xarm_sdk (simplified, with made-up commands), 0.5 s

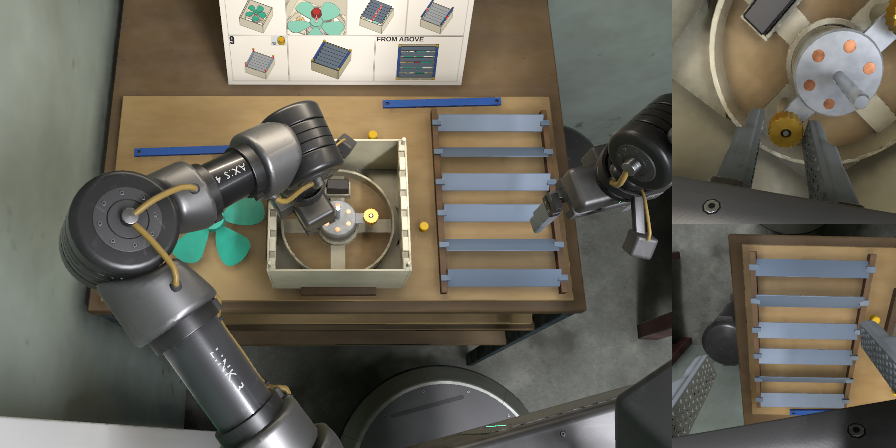R 355 -127 256, 0 0 -100, 0 100 0, 110. L 503 211 72, 0 0 -100, -96 -27 0, 31. Base. Camera 168 260 1045, 30 -9 -95, -25 -97 1
right.set_servo_cartesian([355.0, -126.6, 256.1, 180.0, 0.0, -180.0])
right.set_gripper_position(850)
left.set_servo_cartesian([503.1, 211.0, 72.0, 179.8, -0.1, -74.0])
left.set_gripper_position(236)
base.move(0.0, 0.0, 0.0)

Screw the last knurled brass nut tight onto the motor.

right.set_servo_cartesian([355.1, -126.4, 256.3, 180.0, 0.0, -180.0])
left.set_servo_cartesian([503.0, 210.8, 72.0, 179.8, -0.1, -11.7])
base.move(0.1, 0.0, 0.0)
